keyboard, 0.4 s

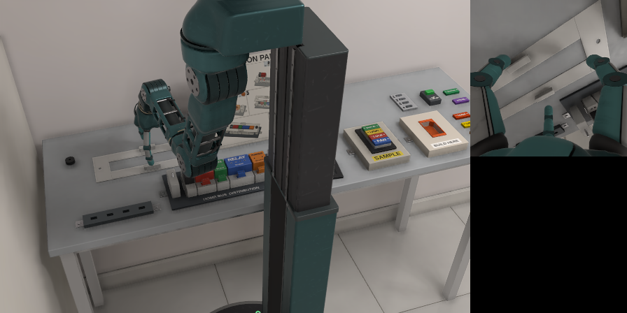R -261 1107 1397, 14 99 4, 72 -7 -69, 135, tips 0 -76 153, 65 38 153, -66 38 153. Base. Camera 1159, -1 64 77, 100 2 0

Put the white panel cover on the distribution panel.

> f22
